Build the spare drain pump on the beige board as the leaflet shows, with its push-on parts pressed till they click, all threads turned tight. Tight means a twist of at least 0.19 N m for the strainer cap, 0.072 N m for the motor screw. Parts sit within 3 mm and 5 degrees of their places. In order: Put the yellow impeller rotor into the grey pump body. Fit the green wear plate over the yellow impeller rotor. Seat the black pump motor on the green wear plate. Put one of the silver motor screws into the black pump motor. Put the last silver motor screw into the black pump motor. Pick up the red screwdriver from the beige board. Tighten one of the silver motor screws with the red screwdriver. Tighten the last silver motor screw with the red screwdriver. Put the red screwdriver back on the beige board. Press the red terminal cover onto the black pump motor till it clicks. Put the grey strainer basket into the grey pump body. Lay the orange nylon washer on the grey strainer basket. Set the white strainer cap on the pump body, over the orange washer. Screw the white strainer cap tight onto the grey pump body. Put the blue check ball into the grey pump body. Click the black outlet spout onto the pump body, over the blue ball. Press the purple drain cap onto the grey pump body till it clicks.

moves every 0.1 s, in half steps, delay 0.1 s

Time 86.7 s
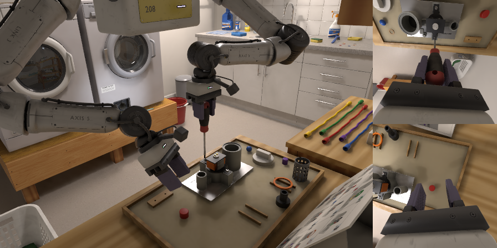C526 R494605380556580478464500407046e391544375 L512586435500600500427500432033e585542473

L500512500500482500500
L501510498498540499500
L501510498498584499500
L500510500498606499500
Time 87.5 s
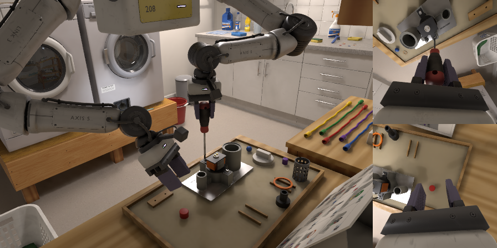C526 R494605380556580478464500407046e391544375 L513587436500600501401500513033e588531465

L500510500497604501500
L500504500497568501500
L500498500498520499500
L500496500498464499500
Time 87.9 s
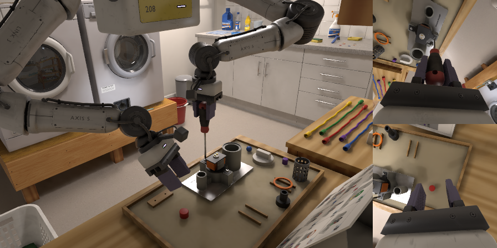C526 R494605380556580478464500407046e391544375 L513587436500600501417500556033e588524461

L500496500498420499500e498542529
L500500500500398500500
L499500502500392500500
L500500500500392500500
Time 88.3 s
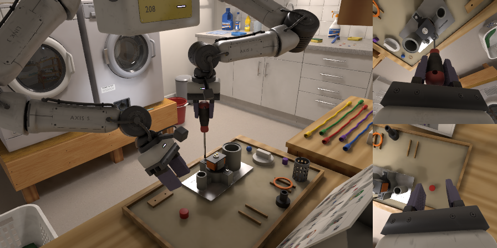C526 R494605380556580478464500407046e391544375 L513586436500600500400500493033e588533467

L500500500500392500500
L500500500500392500500
L500502500501400498500
L500508500500436500500
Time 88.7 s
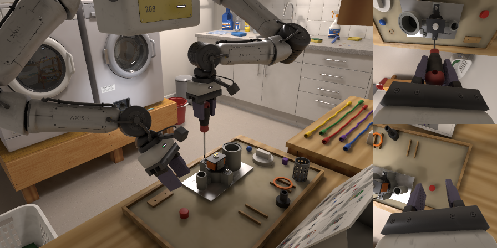C526 R494605380556580478464500407046e391544375 L513586436500600500433500426033e584544475

L500512500500482500500
L500510500500540500500
L500510500500584500500e513468475
L500510500498606499500
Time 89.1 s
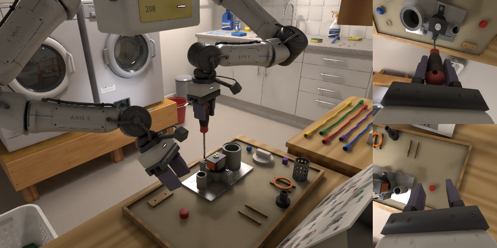C526 R494605380556580478464500407046e391544375 L513587435499600501421500439033e585541473

L499510502498610499500
L500510500498610499500
L500510500498610499500
L500512500497612501500
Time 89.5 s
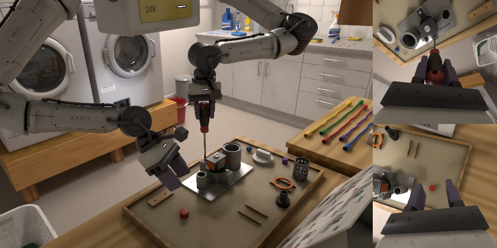C526 R494605380556580478464500407046e391544375 L513587436500600501400500503033e587533467

L500510500497604501500
L500504500497568501500
L500498500498520499500
L500496500498464499500e501520515
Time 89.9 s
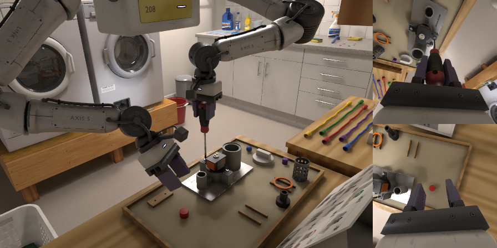C526 R494605380556580478464500407046e391544375 L512587436500600500417500556033e588523460

L500498500500420500500
L499500502500398500500
L500500500500392500500
L500500500500392500500
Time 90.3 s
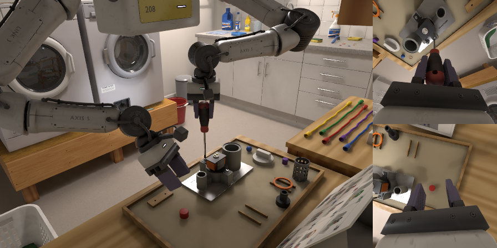C526 R494605380556580478464500407046e391544375 L512587436499600500400499493033e588532467

L500500500501392498500e485556537
L500500500501392498500
L500502500500400500500
L500508500500436500500
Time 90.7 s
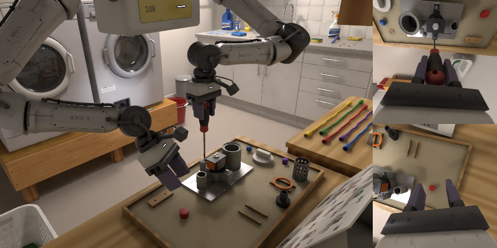C526 R494605380556580478464500407046e391544375 L512587436500600500433500426033e584543474

L500512500500482500500
L500510500498540499500
L500512500498584499500
L500512500498606499500
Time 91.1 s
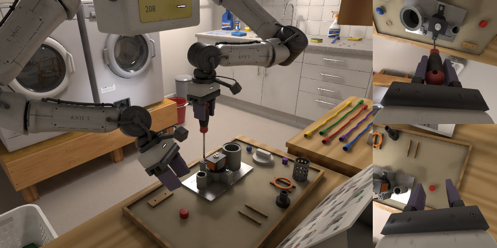C526 R494605380556580478464500407046e391544375 L512587436499600500420500440033e585541473

L500512500498610499500
L502512501498610499500
L502512501499610497500e506454466
L502512501499610497500
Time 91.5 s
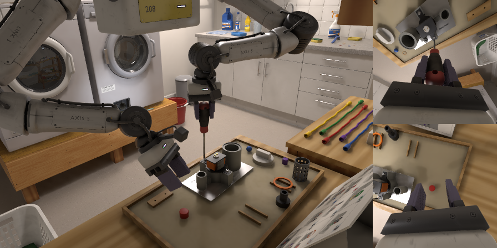C526 R494605380556580478464500407046e391544375 L512587435498600501401498513033e588530465

L502512501497604497500
L504512501497568497500
L504512501497528497500
hold
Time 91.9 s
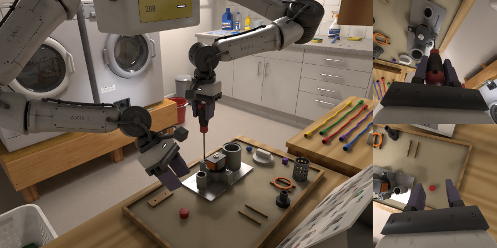C526 R494605380556580478464500407046e391544375 L512587436499600501419498558033e588523460

hold
L504502499
L504494499499494497500
L503492499499458497500
